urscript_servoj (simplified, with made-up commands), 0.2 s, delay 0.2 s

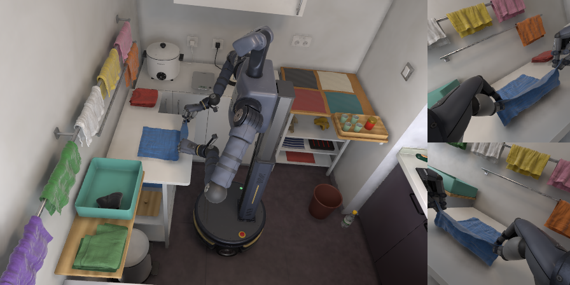R joints 11 65 -73 127 -55 -40 114, 370 -146 95, 41 38 -83, 84 21 51, 0, tips 14 39 125, 17 52 126, 6 45 63, -10 43 56, -22 42 51. L joints 29 50 -96 127 -48 -60 108, 366 65 95, 43 -36 -83, -84 18 -51, 0, tips 14 -41 126, 16 -54 126, 6 -45 63, -10 -43 56, -22 -42 51. Torso joints 848. Base. Camera 257 1202 1370, -4 -69 -73, -99 -4 9
right: servoj([0.1905, 1.1308, -1.2744, 2.2197, -0.9614, -0.6964, 1.9971])
right: rq_move(255)
right: set_thumb([0.014, 0.039, 0.125])
right: set_index([0.017, 0.052, 0.126])
right: set_middle([0.006, 0.045, 0.063])
right: set_ring([-0.010, 0.043, 0.056])
right: set_little([-0.022, 0.042, 0.051])
left: servoj([0.5126, 0.8742, -1.6702, 2.2169, -0.8377, -1.0416, 1.8855])
left: rq_move(255)
left: set_thumb([0.014, -0.041, 0.126])
left: set_index([0.016, -0.054, 0.126])
left: set_middle([0.006, -0.045, 0.063])
left: set_ring([-0.010, -0.043, 0.056])
left: set_little([-0.022, -0.042, 0.051])
set_torso([0.848])
set_base([0.000, 0.000, 0.0000])

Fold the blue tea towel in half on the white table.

right: servoj([0.5033, 1.1825, -1.3170, 2.3003, -0.2371, -0.6530, 1.6506])
right: set_thumb([0.017, 0.065, 0.115])
right: set_index([0.021, 0.028, 0.115])
right: set_little([-0.021, 0.041, 0.052])
left: servoj([0.7483, 0.8991, -1.6125, 2.3088, -0.2714, -1.0109, 1.7240])
left: set_thumb([0.016, -0.055, 0.121])
left: set_index([0.019, -0.038, 0.120])
left: set_ring([-0.010, -0.044, 0.055])
left: set_little([-0.021, -0.041, 0.052])
set_base([0.000, 0.000, 0.0001])
